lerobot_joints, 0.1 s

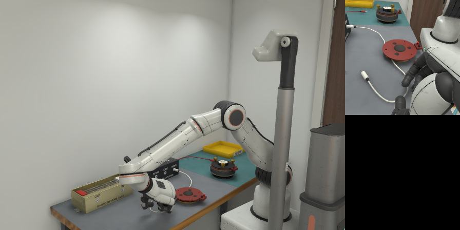R joints -75 35 85 -65 124 151, 319 421 879, 45 -13 -88, -27 -96 1, 11, tips 24 43 155, 25 90 157, 8 62 105, -14 57 94, -30 56 85. Torso joints 415. Camera -605 1065 1489, 77 -60 -20, -62 -79 1
{"j1.pos": -74.5, "j2.pos": 34.9, "j3.pos": 85.4, "j4.pos": -65.3, "j5.pos": 124.0, "j6.pos": 150.8, "grip.pos": 8, "thumb_x.pos": 24.4, "thumb_y.pos": 43.4, "thumb_z.pos": 154.8, "index_x.pos": 24.6, "index_y.pos": 89.9, "index_z.pos": 156.9, "middle_x.pos": 8.5, "middle_y.pos": 61.6, "middle_z.pos": 105.4, "ring_x.pos": -13.9, "ring_y.pos": 57.1, "ring_z.pos": 94.0, "little_x.pos": -30.1, "little_y.pos": 55.8, "little_z.pos": 84.6, "t1.pos": 415.2}

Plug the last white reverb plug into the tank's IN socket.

{"j1.pos": -72.9, "j2.pos": 35.0, "j3.pos": 83.1, "j4.pos": -66.7, "j5.pos": 128.9, "j6.pos": 149.3, "grip.pos": 8, "thumb_x.pos": 24.6, "thumb_y.pos": 44.3, "thumb_z.pos": 154.8, "index_x.pos": 24.5, "index_y.pos": 88.8, "index_z.pos": 156.4, "middle_x.pos": 8.8, "middle_y.pos": 61.9, "middle_z.pos": 105.4, "ring_x.pos": -13.9, "ring_y.pos": 57.0, "ring_z.pos": 94.0, "little_x.pos": -29.8, "little_y.pos": 55.8, "little_z.pos": 84.6, "t1.pos": 415.1}
